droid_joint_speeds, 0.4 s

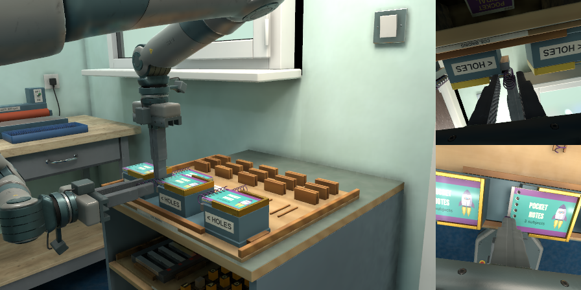R joints 100 4 -110 97 -82 69 -90, 532 79 95, 1 0 -100, 0 -100 0, 0. L joints 30 28 -96 129 -63 -100 -100, 482 77 74, 100 0 -1, 0 100 4, 29. Torso joints 709. Base. Camera 44 -651 360, 66 71 -23, 73 -68 -3

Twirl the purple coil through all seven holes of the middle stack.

[0.00, 0.00, 0.00, 0.00, 0.00, 0.00, 0.00, 1.00, -0.28, 0.01, 0.32, 0.00, -0.08, 0.29, 2.05, 0.78, 0.000, 0.000, 0.000, 0.000]
